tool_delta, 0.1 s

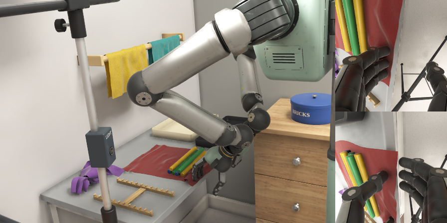R 147 627 1289, -55 76 35, 63 65 -43, 16, tips 0 -14 146, 23 21 146, 0 20 146, -23 20 146. L 61 625 1156, -54 76 36, 64 65 -41, 62, tips 0 69 145, 23 -11 147, 0 -11 147, -23 -11 147. Base. Camera 1393, -3 31 95, 100 9 0

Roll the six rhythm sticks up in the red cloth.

R500501500500500500491t500502500i500494499m500493499r500493499 L500499499500500500499t500500500i500502499m500501500r500502499 B500500500
